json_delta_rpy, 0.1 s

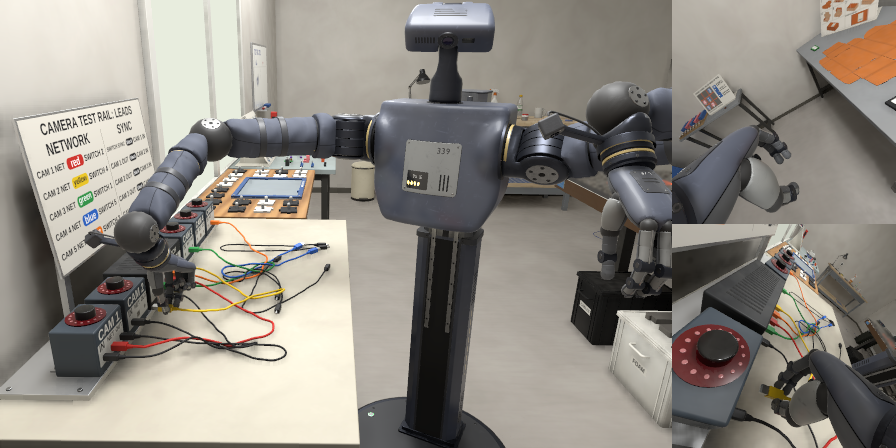R 499 -420 65, 0 0 -100, -96 -29 0, 10, tips 16 34 125, 24 59 125, 7 59 126, -10 41 63, -22 40 57. L 497 363 298, 4 -6 -100, -82 -58 0, 34, tips 15 -23 124, 24 -71 125, 7 -72 125, -10 -40 66, -22 -39 60. Base. Camera 1156 304 544, -85 -44 -31, -46 89 1

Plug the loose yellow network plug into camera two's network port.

{"right": {"position": {"x": 3.5, "y": -6.6, "z": -2.6}, "grip": 0.00}}
